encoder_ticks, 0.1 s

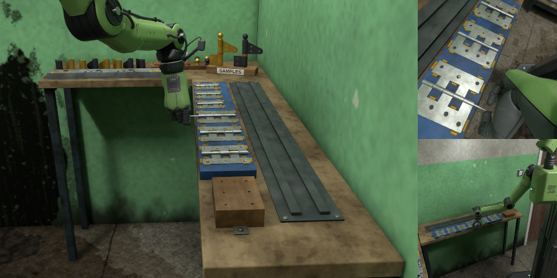R joints 23 10 56 -81 163, 526 -304 20, 55 0 -84, -81 -27 -53, 5, tips 18 32 106, 19 62 108, 7 43 71, -10 40 64. Torso joints 920. Base. Camera -525 -708 406, 88 29 -37, 31 -95 0
2313,2164,2680,1123,3900,5,18,32,106,19,62,108,7,43,71,-10,40,64,920,0,0,2048

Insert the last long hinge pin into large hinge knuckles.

2308,2165,2693,1115,3900,6,18,32,106,19,62,108,6,43,74,-10,40,65,920,0,0,2048
